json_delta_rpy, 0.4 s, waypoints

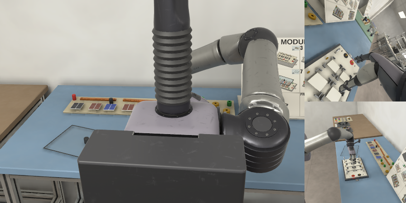R 464 -32 108, -2 1 -100, 1 -100 -1, 81, tips 13 -8 104, 20 86 105, 5 87 105, -8 34 56. Base. Camera -544 -71 694, 88 16 -45, 15 -99 -5

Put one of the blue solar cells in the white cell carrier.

{"arm": {"position": {"x": 0.3, "y": 0.9, "z": -0.3}, "rotation": {"roll": 0.2, "pitch": 0.0, "yaw": 0.0}, "grip": 0.99, "thumb": {"thumb_x": 0.1, "thumb_y": 0.4, "thumb_z": 0.3}, "index": {"index_x": -0.1, "index_y": -0.3, "index_z": 0.2}, "middle": {"middle_x": -0.1, "middle_y": -0.3, "middle_z": 0.0}, "ring": {"ring_x": 0.0, "ring_y": 0.1, "ring_z": -0.7}}, "base": {"forward": 21.1, "left": 51.0, "turn_left": -3.0}}
